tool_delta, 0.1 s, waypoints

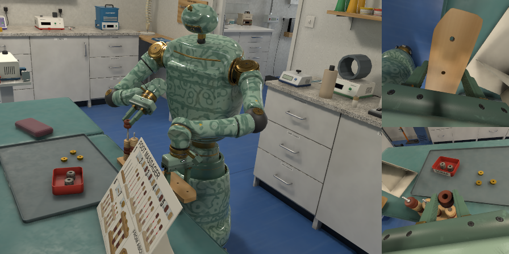R -216 565 1431, -52 57 -64, -79 -2 62, 31. L 5 673 1121, 0 100 0, -83 0 -55, 68. Base. Camera 1463, 3 37 93, 100 -8 0

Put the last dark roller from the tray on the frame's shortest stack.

R487500508499501501496 L500500499500500500495 B500500500
